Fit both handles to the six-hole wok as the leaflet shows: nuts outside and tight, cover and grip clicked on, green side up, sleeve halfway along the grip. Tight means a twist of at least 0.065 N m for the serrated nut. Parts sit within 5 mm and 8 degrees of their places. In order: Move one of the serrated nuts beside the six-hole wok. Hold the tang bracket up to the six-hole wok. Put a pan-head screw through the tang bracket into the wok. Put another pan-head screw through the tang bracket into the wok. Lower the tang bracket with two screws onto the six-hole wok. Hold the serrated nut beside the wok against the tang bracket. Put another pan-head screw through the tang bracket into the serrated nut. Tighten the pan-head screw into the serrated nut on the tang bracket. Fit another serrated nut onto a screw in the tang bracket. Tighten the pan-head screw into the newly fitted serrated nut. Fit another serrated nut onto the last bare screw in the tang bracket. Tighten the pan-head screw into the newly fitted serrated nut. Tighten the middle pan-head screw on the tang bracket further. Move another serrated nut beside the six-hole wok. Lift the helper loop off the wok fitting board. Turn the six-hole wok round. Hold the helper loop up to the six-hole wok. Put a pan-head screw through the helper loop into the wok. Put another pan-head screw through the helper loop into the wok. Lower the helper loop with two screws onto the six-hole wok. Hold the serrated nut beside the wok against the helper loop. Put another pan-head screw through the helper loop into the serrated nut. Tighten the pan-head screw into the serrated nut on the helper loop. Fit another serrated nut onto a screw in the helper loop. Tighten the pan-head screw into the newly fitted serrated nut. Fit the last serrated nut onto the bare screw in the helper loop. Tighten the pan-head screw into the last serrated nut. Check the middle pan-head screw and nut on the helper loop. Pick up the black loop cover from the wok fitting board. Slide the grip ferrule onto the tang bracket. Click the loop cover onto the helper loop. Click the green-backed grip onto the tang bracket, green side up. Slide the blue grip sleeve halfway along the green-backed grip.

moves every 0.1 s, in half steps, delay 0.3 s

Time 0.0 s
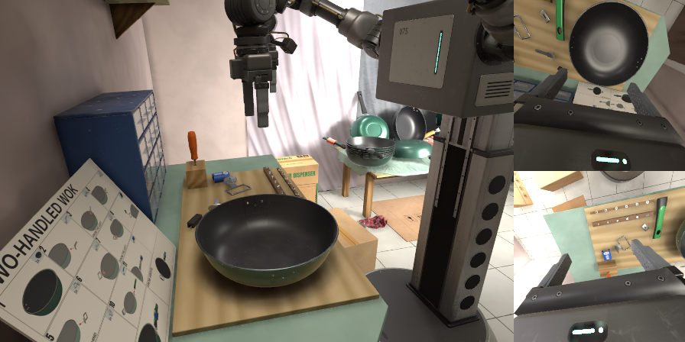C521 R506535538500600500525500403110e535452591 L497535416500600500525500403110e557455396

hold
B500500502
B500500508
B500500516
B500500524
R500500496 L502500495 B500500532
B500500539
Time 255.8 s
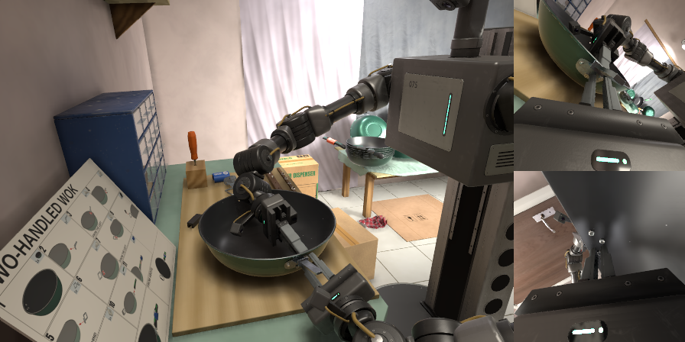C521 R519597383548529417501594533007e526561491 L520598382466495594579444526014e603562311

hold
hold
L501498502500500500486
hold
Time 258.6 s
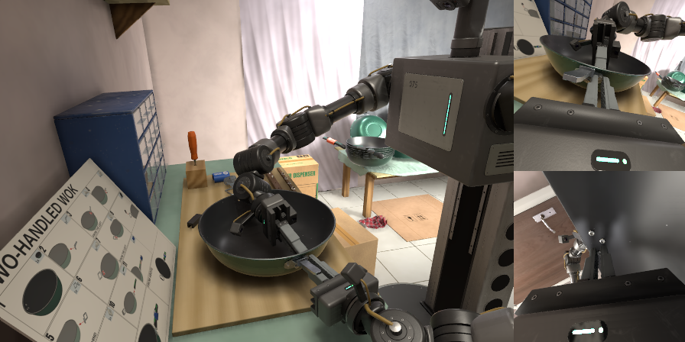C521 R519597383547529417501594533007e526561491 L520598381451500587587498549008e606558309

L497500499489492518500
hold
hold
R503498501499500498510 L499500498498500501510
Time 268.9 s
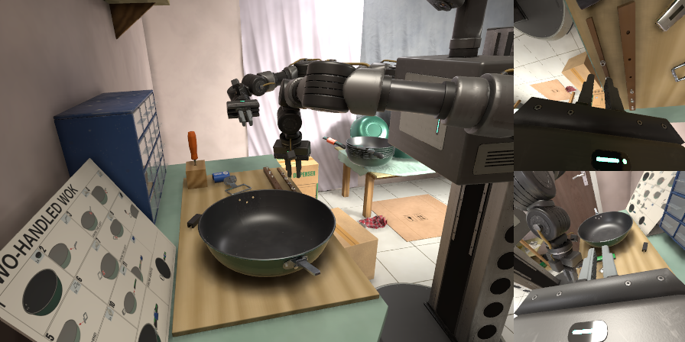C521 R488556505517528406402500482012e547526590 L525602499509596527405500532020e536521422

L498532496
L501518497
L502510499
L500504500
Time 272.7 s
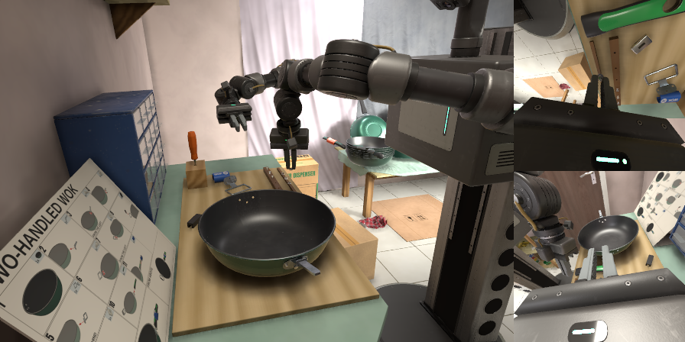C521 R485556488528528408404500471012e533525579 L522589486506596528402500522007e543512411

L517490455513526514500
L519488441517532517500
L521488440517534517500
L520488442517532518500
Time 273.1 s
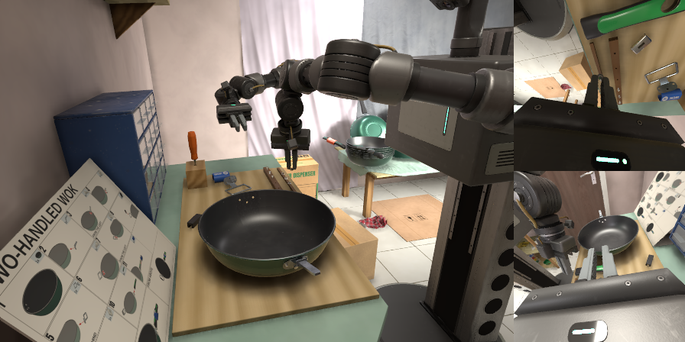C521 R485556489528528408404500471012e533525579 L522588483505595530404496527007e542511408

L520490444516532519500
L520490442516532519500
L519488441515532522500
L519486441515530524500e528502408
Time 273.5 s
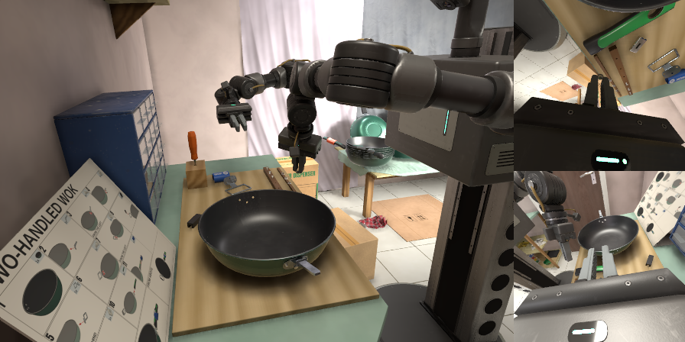C521 R485556488528528408404500471012e533525579 L526586471501591541414480547007e542512386

L520488442514530525500
L520488442514530525500
L520488442514530525500
L520486442514528525500
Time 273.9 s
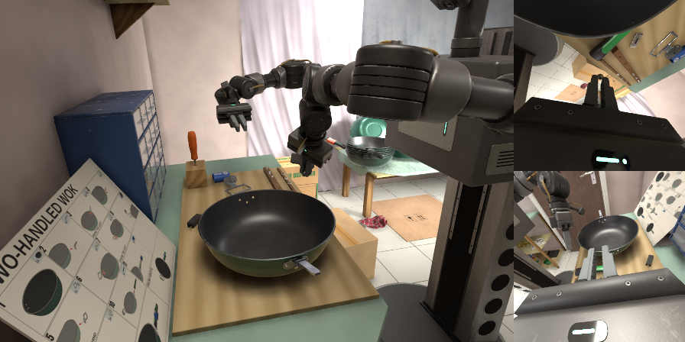C521 R485556488528528408404500471012e533526579 L530583459496586550431462561007e546513367

L520488442513528527500
L521488442513526527500
L520488442513526527500
L519488441512526530500
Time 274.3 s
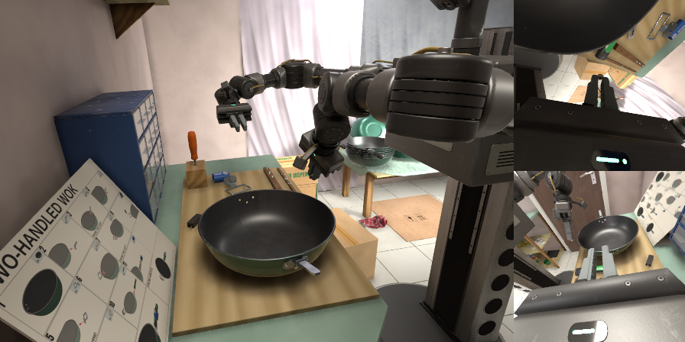C521 R485556488528528408404500471012e533526579 L534581447493580560453445569007e553516349

L519488441510524531500e568516429
L520488442510524531500
L520488442510524531500
L517492441511524533500
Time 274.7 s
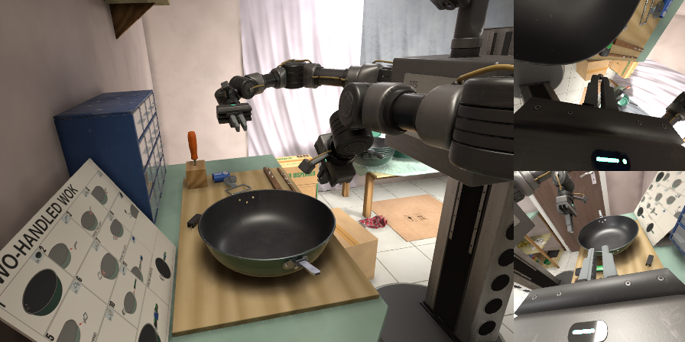C521 R485556488528528408404500471012e533526579 L538578435488573568479431570007e565521332

L515494442511522533500
L514496440509520533500
L514498440509520533500
L512500440510520535500
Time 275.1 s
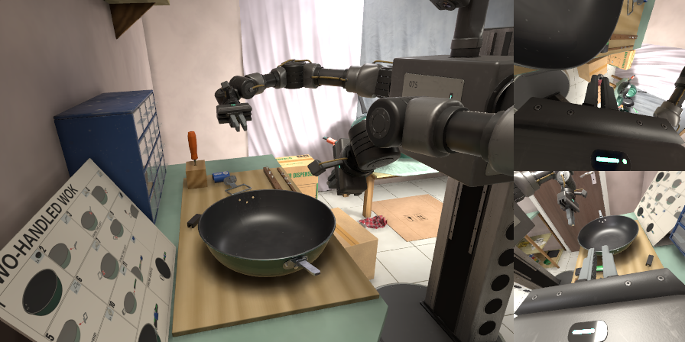C521 R485556488528528408404500471012e533526579 L541576423485564575506425566007e580525318

R503502492 L509502439508518536500
R510510456 L509504439508516536500e577514471
R520518416 L507506439509516538500
R527524391500502500500 L507508439508516536500
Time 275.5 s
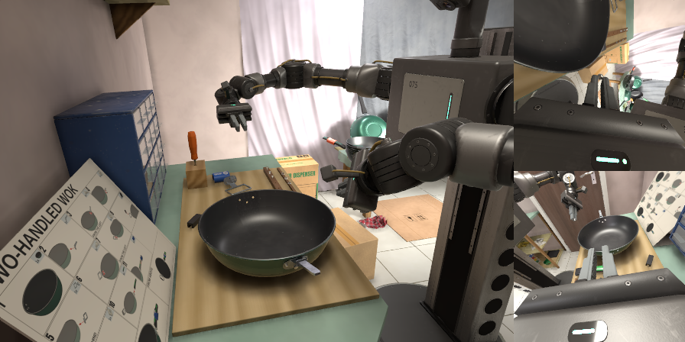C521 R485556488528528408404500471012e533526579 L543576411481555581533425558007e597531309

R529526385 L506510436507516539500
R528524388 L505510438507514539500
R528524388500502500500 L507510439505512540500
R527524391 L506510438504510538500
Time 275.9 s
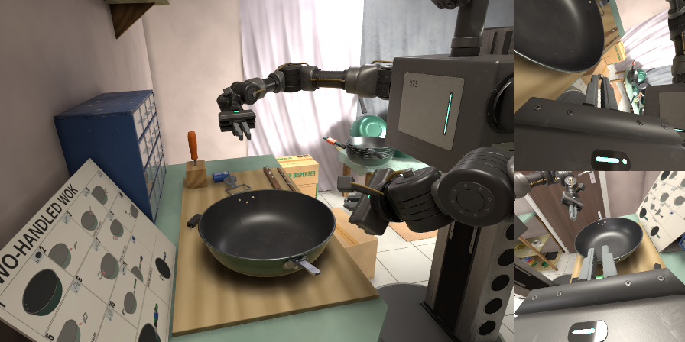C521 R488560471527528408404500472012e529528574 L545577398478545587557434549007e612534304

R528524388 L506512436505510540500
R528524388500502500500 L505516434505510540500
R527524386 L503518435505510540500
R528526388500504500500 L498518439505508540500
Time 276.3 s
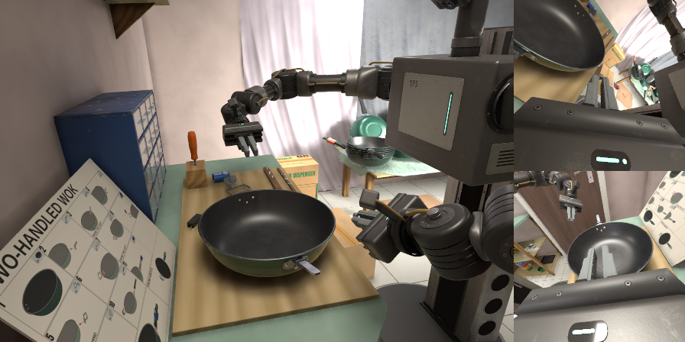C521 R493565451527528408404500472012e523533563 L546579387475536590575449542007e623536302

R526526389 L494522448505506540500
R525526392 L491526456505504540500
R525524396 L489528461505504540500
R523530403500502500500 L485532467503504540500
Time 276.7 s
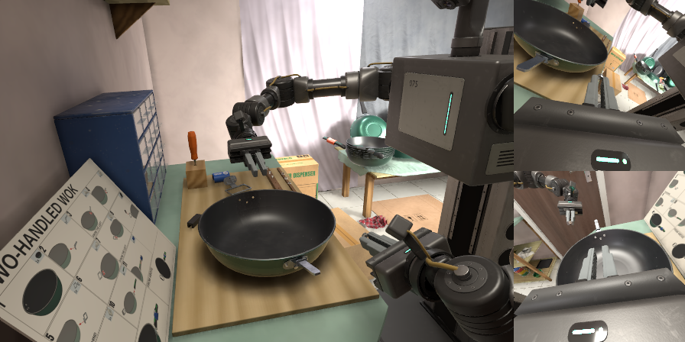C521 R499570425526528408404500473012e518538547 L546583373472523593590473534007e629538301

R520536416 L478534473503502540500
R516548431 L471540476503500540500
R515558442 L463546477503500540500
R513562452 L451542481503498534500
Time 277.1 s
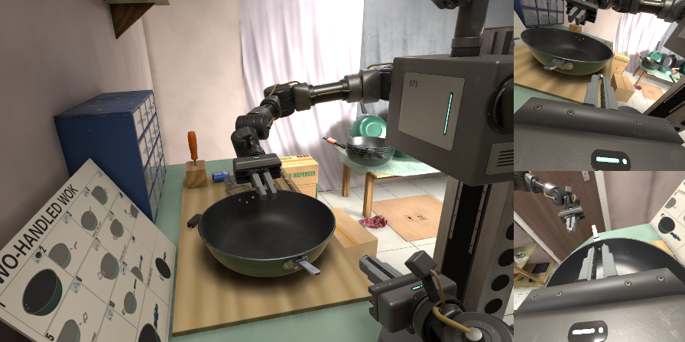C521 R503576405525528407403501474012e516543529 L543589365470512595595499531007e626542302

R512562459 L439534487503498525500
R508552470 L421522497502498514500
R505536482501502502500 L408512510
R503518492 L411504532
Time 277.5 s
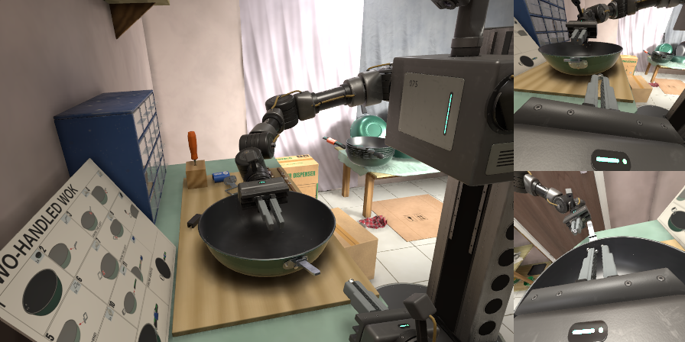C521 R506588393525528407403501474012e517550516 L535597360468501595592523531007e618552305

R501506497 L427500551
L451498551
L469500538
L487500519
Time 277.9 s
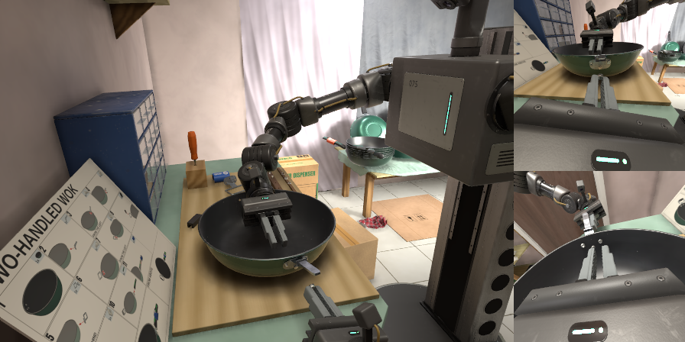C521 R507594389524529407403500475012e519555510 L518600364468499595591526531007e603561311

hold
L500498500
hold
hold
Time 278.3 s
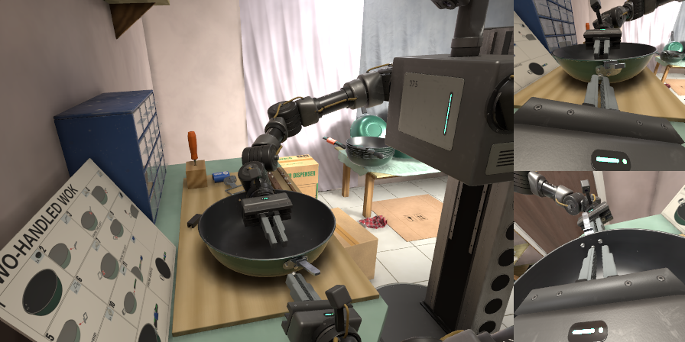C521 R507595389524529407403500475012e519555510 L512600371467499595591526532007e597563314

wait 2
R504502485 L500500504504504489500
R506506471498502501500 L497500508507508477500
R510510460 L495500509510510469500
R507510464498500505500 L497502508510510469500
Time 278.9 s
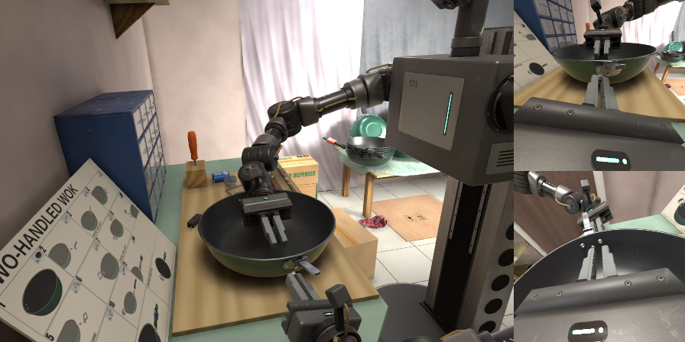C521 R507594389524529407403500475012e519555510 L512600371467499595591526532007e597563314

R504506476490490535500 L498500510508512470500
R503502492481480573500 L498500510506512471500
R500500500475472593500 L496498511506510471500
R501500502475470598500 L496500511506510471500
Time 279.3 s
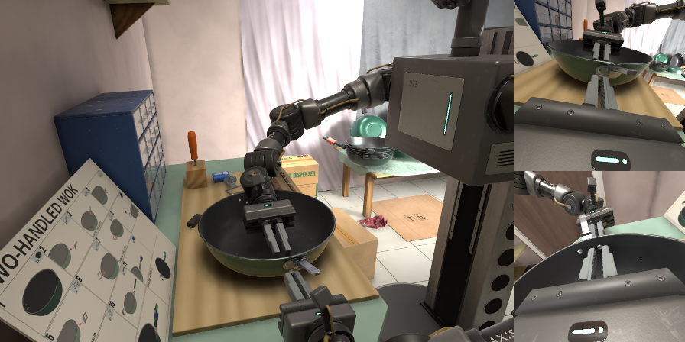C521 R509596382523528407403498475012e520557503 L512600373473499596596507527007e594563316

R500500500476470595500 L498500505506508475500
R502500499476472595500 L498500505503506483500
R500500500476472595500 L499500503502502490500
R500498500478472590500
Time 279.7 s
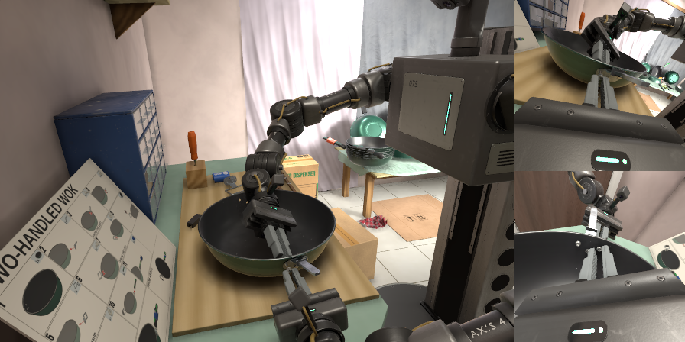C521 R509596381523528407426443465012e520553501 L511600374481500598597485519007e590563318

R503502492485482558500 L502500499500500500500
R505504487493492523500
R504504489 L500500500
hold
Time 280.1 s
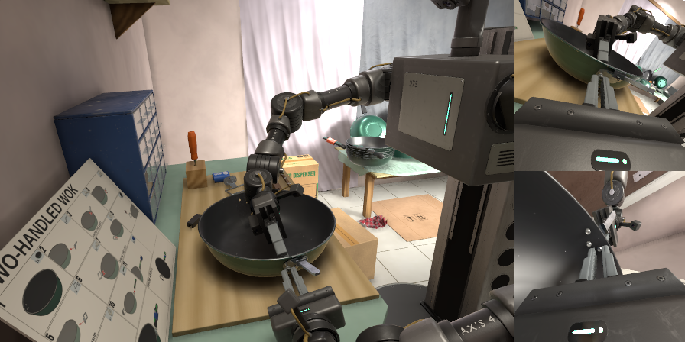C521 R509596381523529407486406468012e520547498 L511600375483499599596477516007e588564319

R500500500
hold
hold
hold
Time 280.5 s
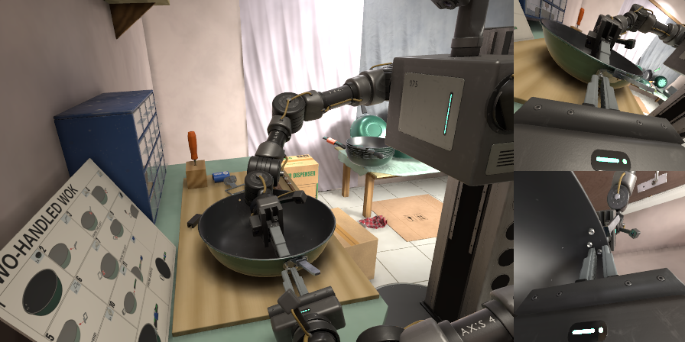C521 R509597379523528407496405470012e520548496 L511600375483499599596477516007e588564319

hold
L501500502
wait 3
L499498503
L499498507
L499498507
L500498504
L499498503
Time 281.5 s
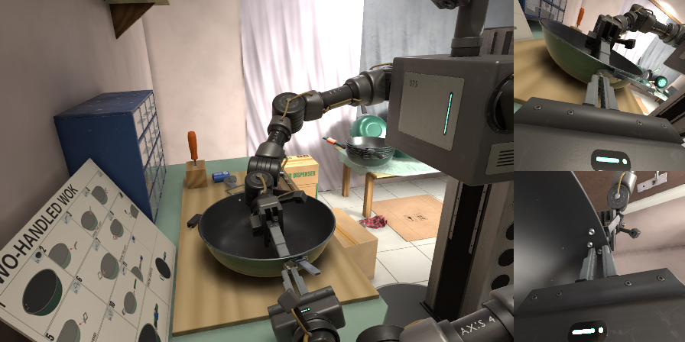C521 R509597379523528407496405470012e520548496 L511600375483499599596477516007e588564319

L500498504
hold
L499498503
hold
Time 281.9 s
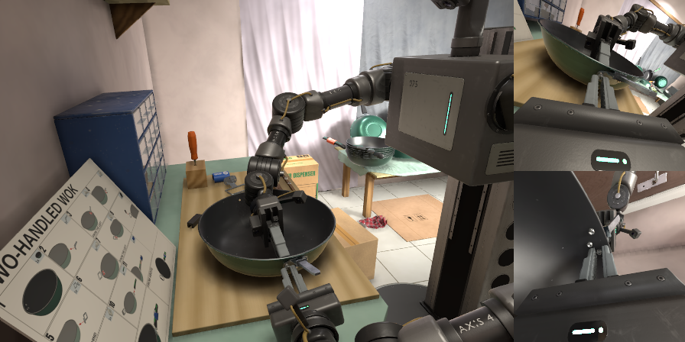C521 R509597379523528407496405470012e520548496 L510600376483499599596477516007e588563319

R500500500500500500488
L501500502
hold
hold
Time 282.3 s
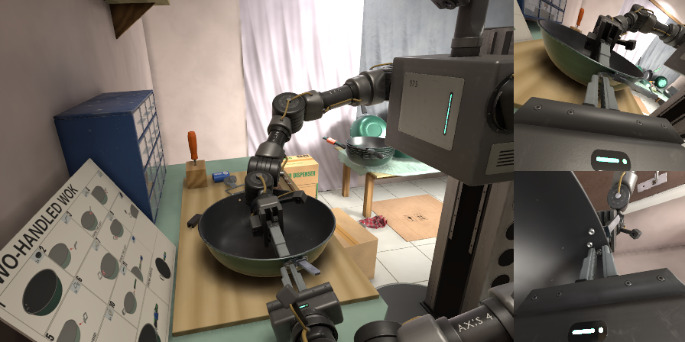C521 R509597379523528407496405470012e520548496 L510600377483499599596477516007e588563319

hold
R500500500
hold
R501500497
hold
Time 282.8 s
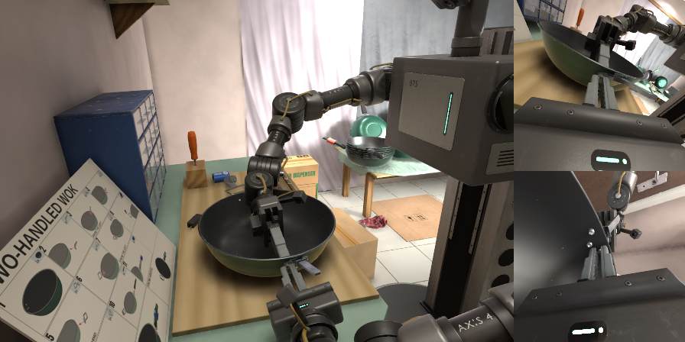C521 R509597379523528407496405470008e520548496 L510600377483499599596477516007e588564319

hold
hold
R500500500510512460500
R500500500521526417500
R500500500526532395500
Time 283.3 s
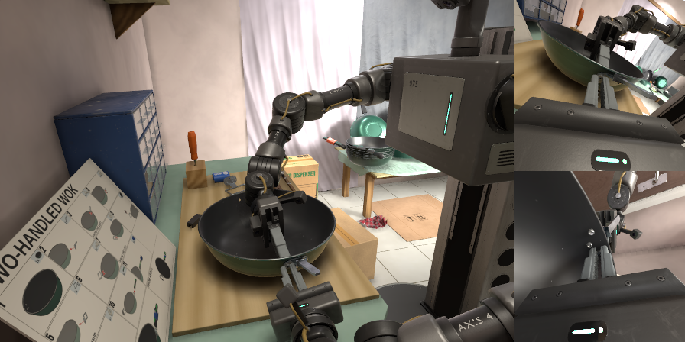C521 R509597379523528407496405470008e521548495 L510599377483499599596477516007e588564319

R500500500526532395500
R500500500526532395500
R500500500528532394500
R500500500526532395500
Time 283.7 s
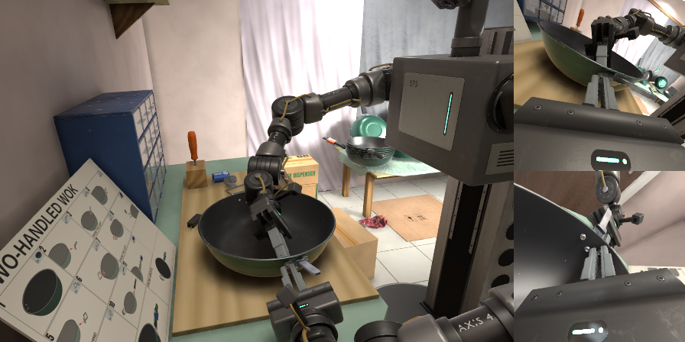C521 R509597379523528407451421464008e521551498 L510599377483499599596477517007e588564319

R500500500526532395500
R500500500526532395500
R500500500528532394500
R500500500528532394500
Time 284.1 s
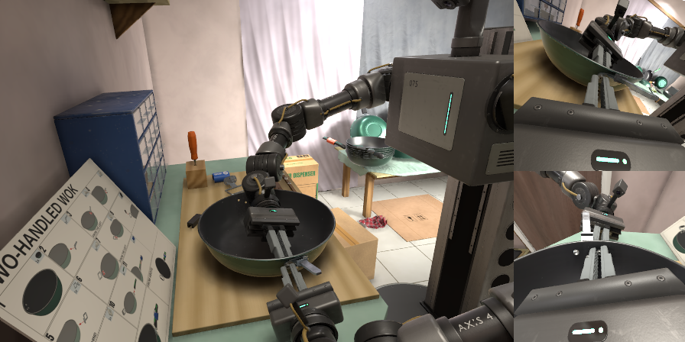C521 R509597379523528407405484472008e521557500 L510599377483499599596477516007e588564319

R500500500526532395500
R500500500526534395500
R500500500526534395500
R500500500527532393500
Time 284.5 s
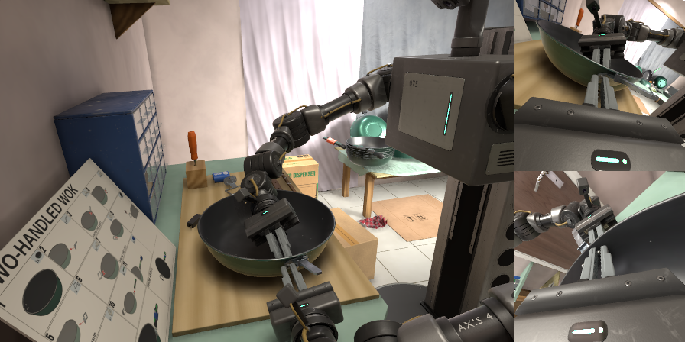C521 R509597379523528407418557497008e523563500 L510599377483499599596477516007e588564319

R500500500524530401500
R500500500517520437500
R500500500506508475500
hold
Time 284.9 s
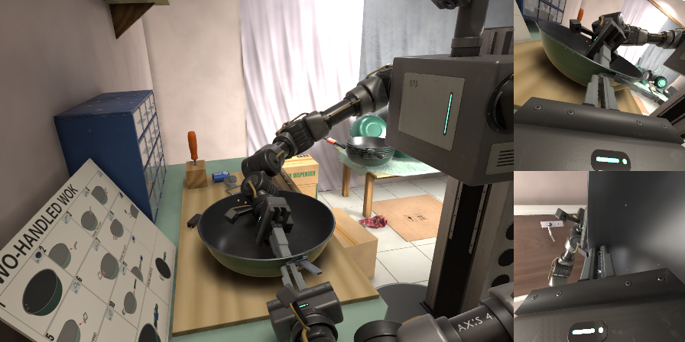C521 R509597379522528407481595524008e526569499 L510599377483499599596477516007e588564319

hold
R499498503
hold
R498498505
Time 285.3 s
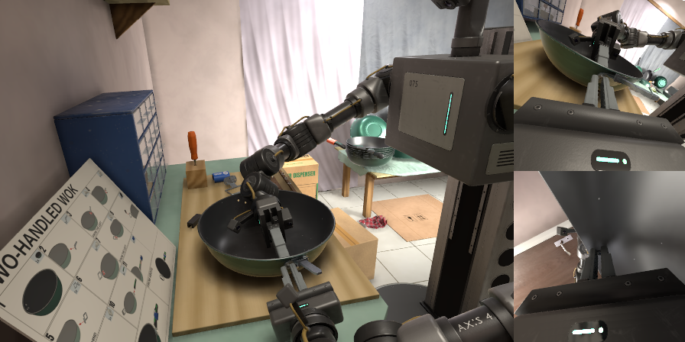C521 R509597379522528407510595531008e527571498 L510599377483499599596477516007e588564319

R498498505500500500500
hold
R499498503
hold
hold
R499498503500500500510
R499498503500500500504
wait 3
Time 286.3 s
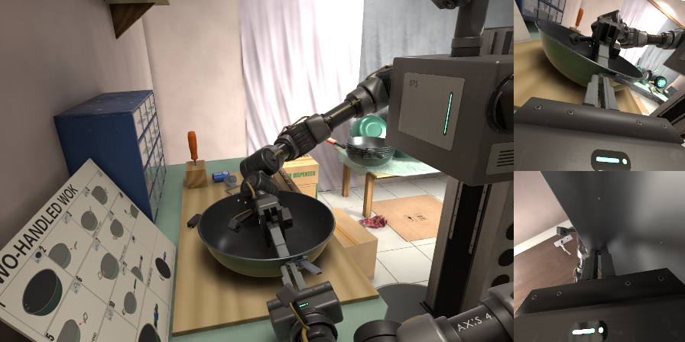C521 R509597379522528407510594531008e527571498 L510599377483499599596477516007e588564319

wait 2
R499500503
R497498503495494522500
R499498503485482562500
R498498501475472593500
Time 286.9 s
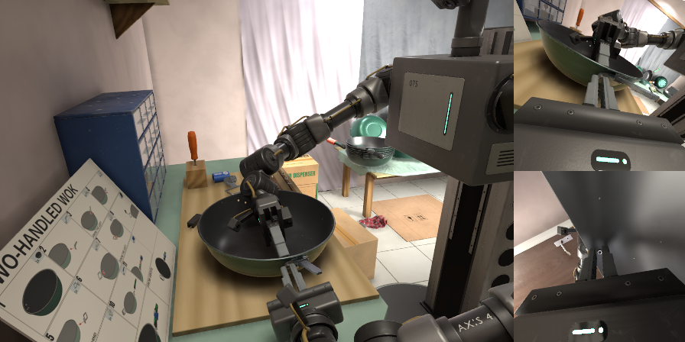C521 R509597380522528407510594531012e527571498 L510599377483499599596477516007e588564319

R500500500471468604500
R500500500472466606500
R501500502473468607500
R498500501474468605500
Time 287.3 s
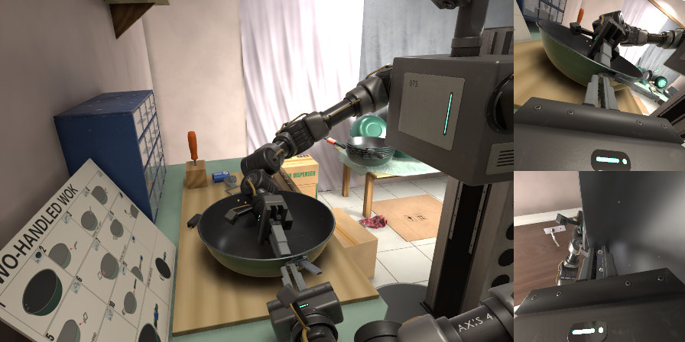C521 R509597380522528407473594522012e525568500 L510599377483499599596477516007e588564319

R500502500474468605500
R500500500472468606500
R501500502472468606500
R500500500472468606500
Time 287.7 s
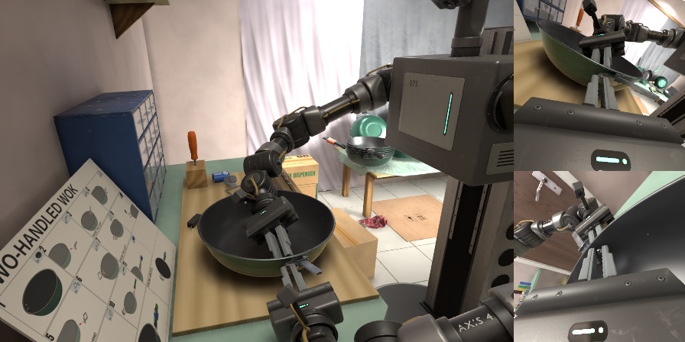C521 R509597380523528407414550494012e523563501 L510599377483499599596477516007e588564319

R500500500474468605500
R500500500474468605500
R498500501474468605500
R500500500472468606500
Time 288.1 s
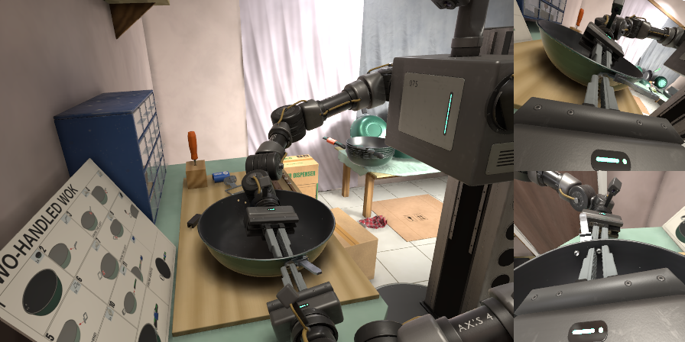C521 R509597380523528407408475470012e521556501 L510599377483499599596477516007e588564319

R500500500471468604500
R501500497479474583500
R502502495489486543500
R503502492
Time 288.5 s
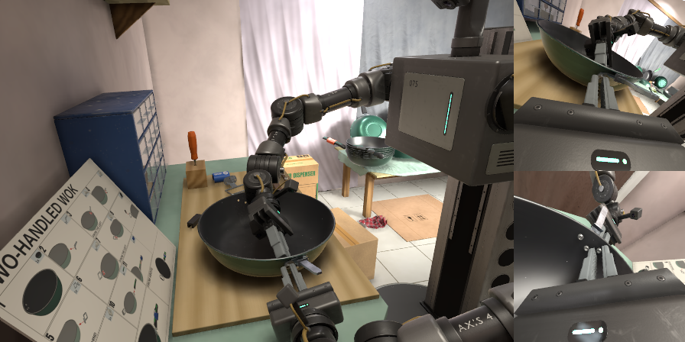C521 R509597380523528407459416464012e520550499 L510599377483499599596477516007e588564319

R503502497500500500500
hold
hold
hold
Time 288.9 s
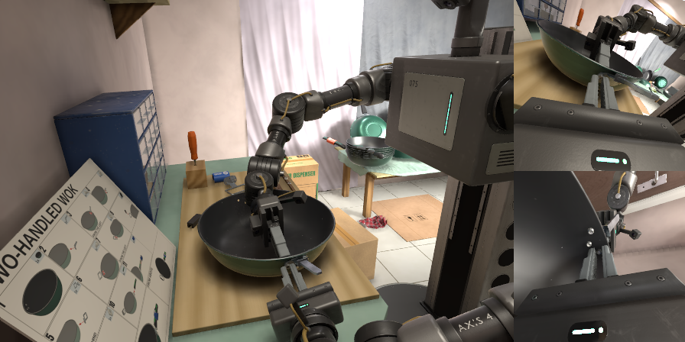C521 R510597379523528407497404470012e521548495 L510599377483499599596477516007e588564319

R498500501500500500488
hold
hold
hold
hold
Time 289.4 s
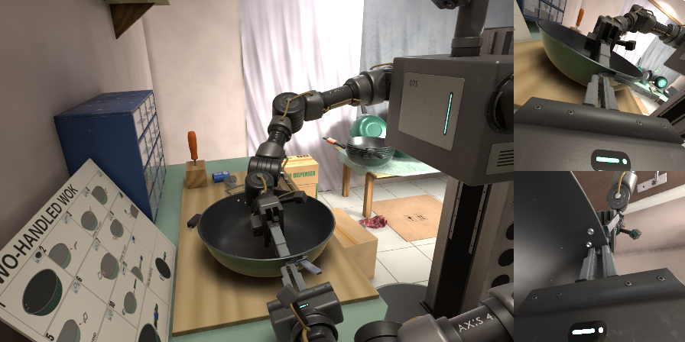C521 R509597379523528407497405470012e520548495 L510600377483499599596477516007e588564319

hold
R500500500505508478500
R499500498515520438500
R500500500523528408500
R500500500526532395500
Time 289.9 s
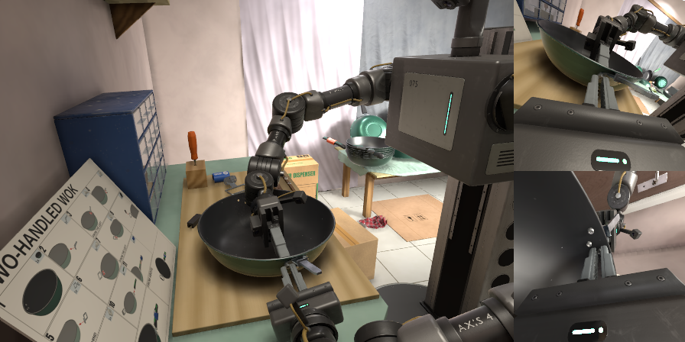C521 R509597379523528407496405470008e520548495 L510599377483499599596477516007e588564319

R500500500527532393500
R500500500526532395500
R500498500526532395500
R500498500526532393500
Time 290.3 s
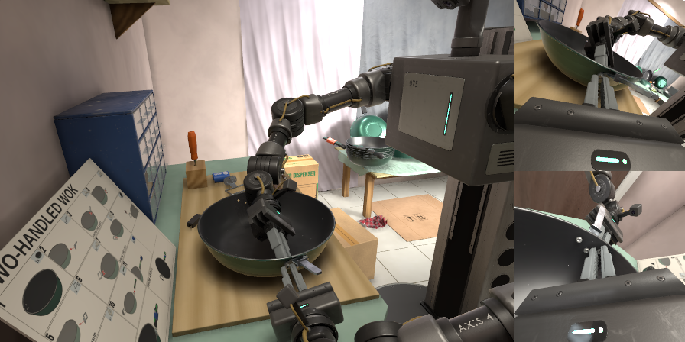C521 R509597379523528407435434464008e521552498 L510599377483499599596477516007e588564319

R499498498526532395500
R499498498526532395500
R499498498526532395500
R500498500527534393500
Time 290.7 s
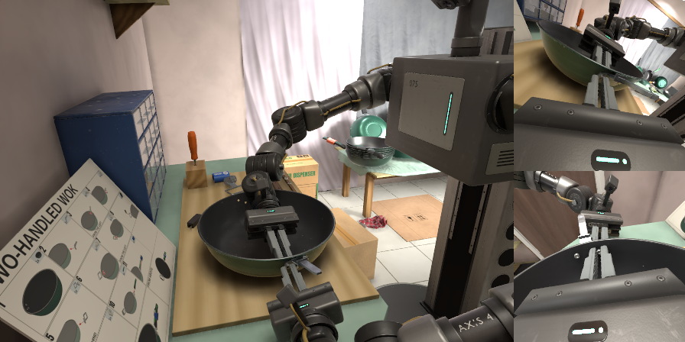C521 R509597379523528407403503477008e522558500 L510599377483499599596477516007e588564319

R500498500526534395500
R499498498526532395500
R499498498526532393500 L501500502
R499500498526532393500
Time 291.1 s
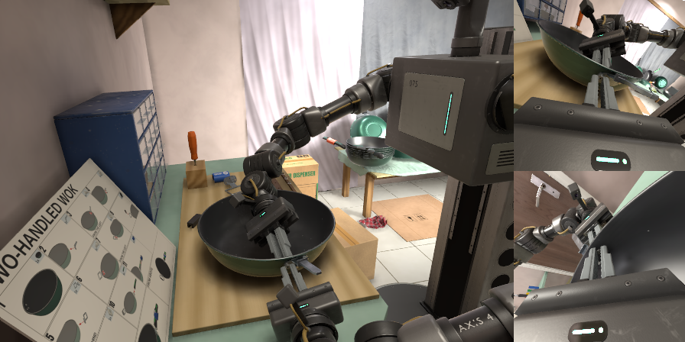C521 R509597379523529407430571505008e524564500 L510599377483499599596477516007e588564319

R500500500520526416500
R500500500511514457500
hold
hold
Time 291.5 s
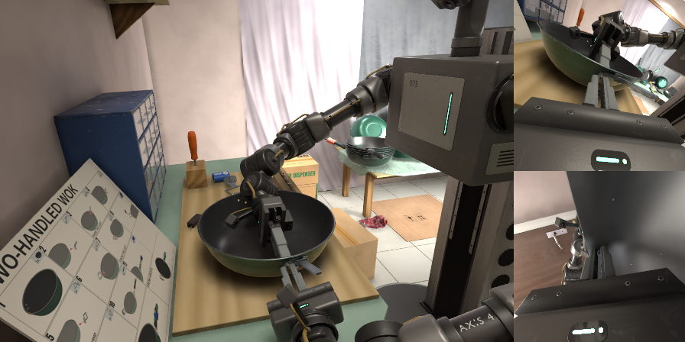C521 R509597379523528407499596529008e526569498 L510599377483499598596477517007e588563319

hold
R499500498500500500510
R499500498500500500504
hold
R500500500
